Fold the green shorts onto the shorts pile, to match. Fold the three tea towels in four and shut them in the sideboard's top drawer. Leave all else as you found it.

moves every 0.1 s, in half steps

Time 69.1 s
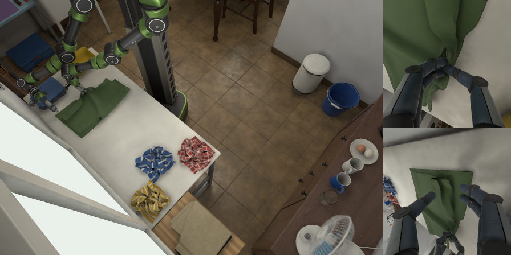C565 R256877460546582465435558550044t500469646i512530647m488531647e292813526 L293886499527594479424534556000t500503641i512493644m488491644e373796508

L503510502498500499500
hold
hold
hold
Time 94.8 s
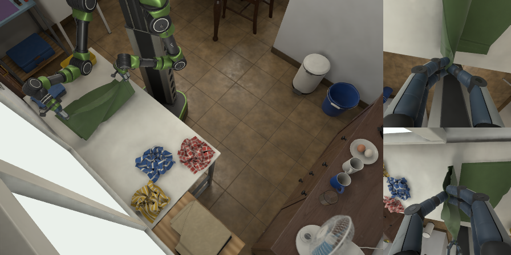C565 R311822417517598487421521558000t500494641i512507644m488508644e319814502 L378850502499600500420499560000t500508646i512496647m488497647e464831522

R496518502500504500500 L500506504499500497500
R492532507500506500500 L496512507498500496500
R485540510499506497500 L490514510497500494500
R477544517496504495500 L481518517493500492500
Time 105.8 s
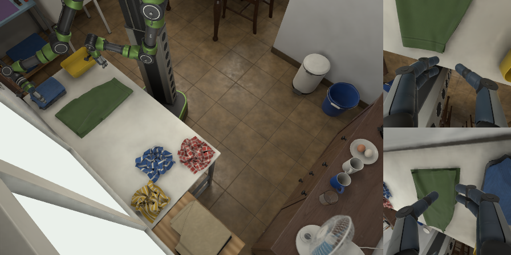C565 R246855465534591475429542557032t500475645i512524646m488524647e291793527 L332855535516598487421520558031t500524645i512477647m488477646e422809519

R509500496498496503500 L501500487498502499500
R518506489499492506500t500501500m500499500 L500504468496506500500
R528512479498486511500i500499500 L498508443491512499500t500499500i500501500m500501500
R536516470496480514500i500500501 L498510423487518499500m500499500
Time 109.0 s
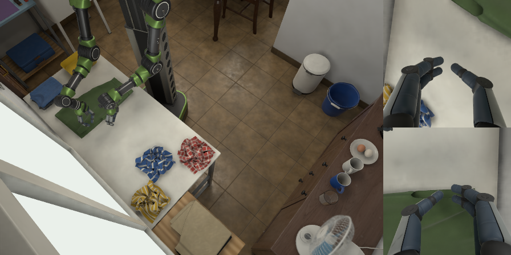C565 R321876435515591462439478424015t500484646i512516646m488516646e332807522 L358875434477591465522540589015t500516646i512485647m488484647e429810498

R568506509491460508500i500499501m500499501 L547512474508528507500i500501500
R567506511491462508500t500501499i500501500m500501500 L548512477509528508500t500499500
R566506513491462508500i500498500m500498500 L550510481509528508500m500501500
R565506515492460507500t500501500m500499500 L550510485510526510500
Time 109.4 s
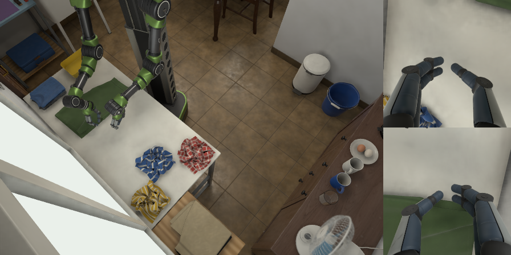C565 R332878436519590461459471413015t500484645i512516647m488516647e336808525 L366877430468591475535536586014t500516646i512485647m488485647e432810496

R561504514492462507500m500498500 L546508487508524509500
R556504516494466506500 L543508493508522509500
R545504514495472504500 L535504495507518508500
R532502512496478502500 L527502497505514507500
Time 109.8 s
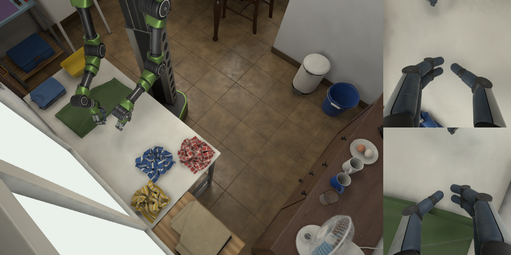C565 R342879438523590462478467408013t500485646i512515647m488514647e339809528 L373879428459590484544534583013t500515646i512486647m488485647e434810494

R521500507 L517500498
R510500506499494502500 L509500501502504501500
hold
hold
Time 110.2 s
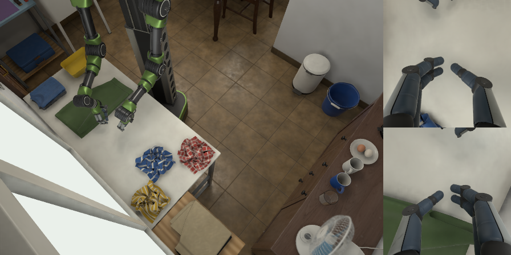C565 R344879439525589462484466407013t500485646i512515647m488514647e340810528 L375879428457590487547534582013t500515646i512486647m488485647e435810494

hold
hold
L499498502
R499500502
hold
L499500502
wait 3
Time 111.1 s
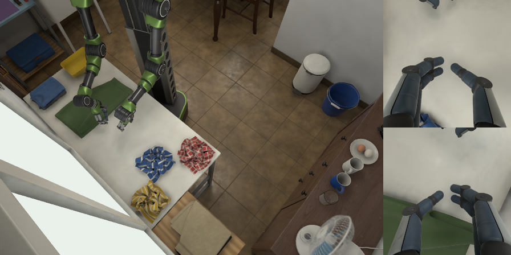C565 R344879439525589463484466407013t500485646i512515647m488514647e340810528 L375879428458590487547534582013t500515646i512486647m488485647e434810494

B499500499
B493501493
B481502481
L501496505 B467504467
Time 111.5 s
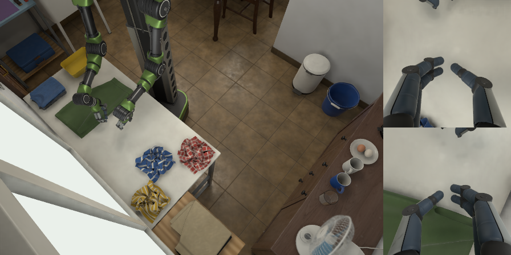C565 R342880445523590462481466408013t500485646i512515647m488514647e341810533 L372880432457590489550533580013t500515646i512486647m488485647e435810496

B455505456
B446507447
B441508441
B439508438
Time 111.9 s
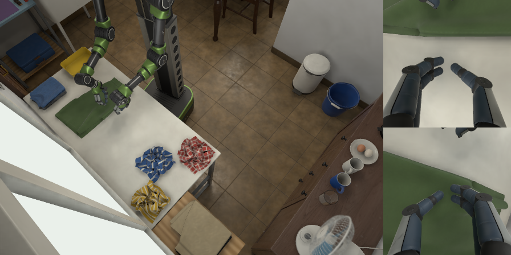C565 R337879479517589458466465413012t500485646i512515647m488514647e350810563 L365879462456590496562534571013t500515646i512486647m488485647e437810512

B440508439
B444508443
B452507451
B462505461
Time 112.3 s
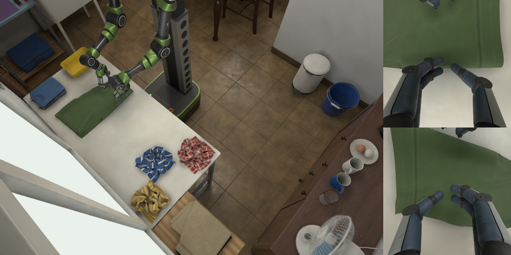C565 R338879510510589456452465419012t500485646i512515647m488514647e364809592 L362879489456590503573534560013t500515646i512486647m488485647e441809527

B474503473
B487501486
hold
hold
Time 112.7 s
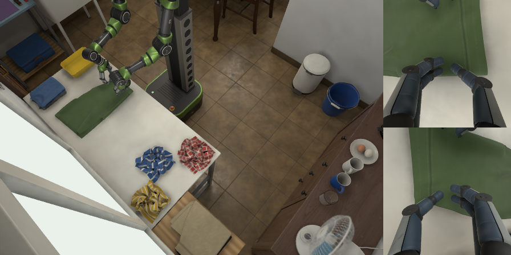C565 R338879517508589456449465421012t500485646i512515647m488514647e369809600 L362879495456590504575534557013t500515646i512486647m488485647e443809532

hold
hold
hold
hold
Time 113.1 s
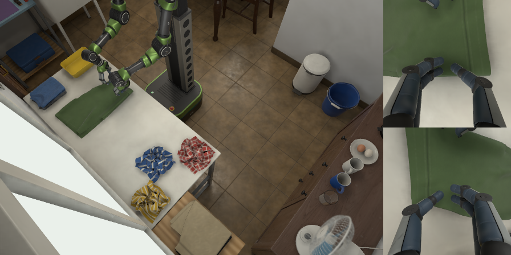C565 R338879517508589456449466421012t500485646i512515647m488514647e369810600 L362879494456590505575534557013t500515646i512486647m488485647e443810532

hold
hold
R498500499
hold
